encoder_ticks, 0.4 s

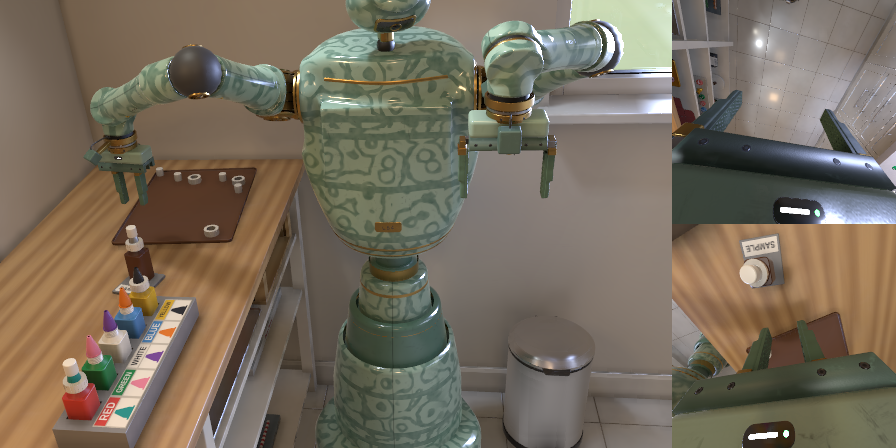R joints 125 10 98 121 -86 -78 85, 202 -556 1050, 2 0 -100, -15 -99 -1, 37. L joints 131 29 -108 71 162 -124 83, 534 207 1240, 0 0 -100, 0 100 0, 110. Torso joints 351. Base. Camera 1537 102 1746, -86 -14 -49, -12 99 -6
3466,2159,3166,3430,1068,1162,3019,37,3536,2375,821,2852,3889,635,2993,110,351,0,0,2048

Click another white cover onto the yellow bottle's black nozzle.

3462,2332,3093,3438,1105,1168,2702,37,3536,2375,820,2853,3889,635,2994,110,351,0,0,2048
